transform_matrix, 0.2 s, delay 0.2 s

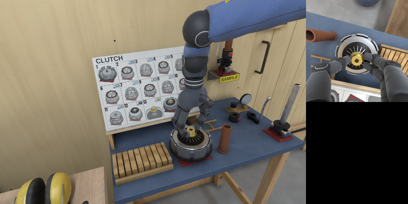R 854 -86 121, 0 -1 -100, -4 100 -1, 36, tips 0 -30 177, 15 28 178, -15 29 178. Base. Camera 438 233 535, 80 -33 -50, -41 -91 -6
matrix: -0.999 -0.036 0.001 0.854 -0.036 0.999 -0.007 -0.086 -0.001 -0.007 -1.000 0.121; gripper: 0.036; thumb: 0.000 -0.030 0.177; index: 0.015 0.028 0.178; middle: -0.015 0.029 0.178
base: 0.000 0.000 0.000

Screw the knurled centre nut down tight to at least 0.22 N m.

matrix: -0.635 -0.773 0.001 0.853 -0.773 0.635 -0.003 -0.086 0.001 -0.003 -1.000 0.121; index: 0.015 0.029 0.178
